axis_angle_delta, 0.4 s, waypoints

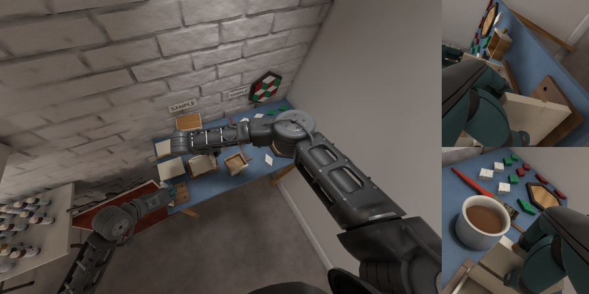R 531 -101 101, 0 -3 -100, 8 -100 3, 5, tips 14 34 124, 21 54 126, 4 54 125, -12 53 123. L 416 148 89, 43 0 -90, 0 100 0, 27, tips 15 -26 124, 21 -68 126, 4 -68 125, -12 -68 122. Camera 220 -24 737, 44 -18 -88, -38 -93 0

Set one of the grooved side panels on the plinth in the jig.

right position: 0.1 0.0 -0.3; rotation: -0.35 0.51 0.79 0.1; gripper: 0.0; thumb: 0.7 4.5 -2.6; index: -0.2 -2.8 -1.5; middle: 0.0 -1.3 -0.7; ring: 0.1 -0.8 -0.4
left position: 0.0 0.0 0.0; gripper: 2.7; thumb: 0.0 0.0 0.0; index: 0.0 0.0 0.0; middle: 0.0 0.0 0.0; ring: 0.0 0.0 0.0
